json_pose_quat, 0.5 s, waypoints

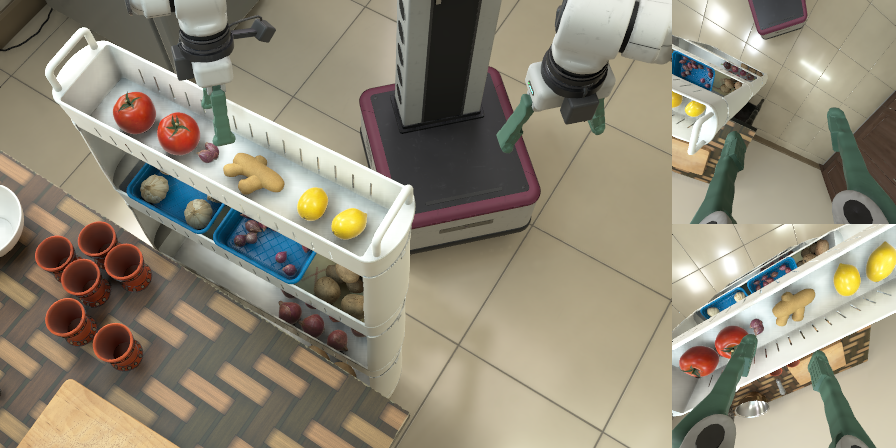R 350 -485 1059, 24 -11 -96, 96 13 23, 65. L 523 -74 1142, 0 0 -100, 0 100 0, 100. Camera 986 -390 1985, -42 3 -90, 20 98 -5
{"right": {"position": [0.350, -0.485, 1.059], "rotation": [0.127, 0.660, 0.739, 0.042], "gripper": 0.065}, "left": {"position": [0.523, -0.074, 1.142], "rotation": [0.001, 0.000, -1.000, 0.000], "gripper": 0.100}}

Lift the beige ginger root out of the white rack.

{"right": {"position": [0.352, -0.492, 1.045], "rotation": [0.023, 0.819, 0.552, 0.156]}, "left": {"position": [0.523, -0.073, 1.142]}}
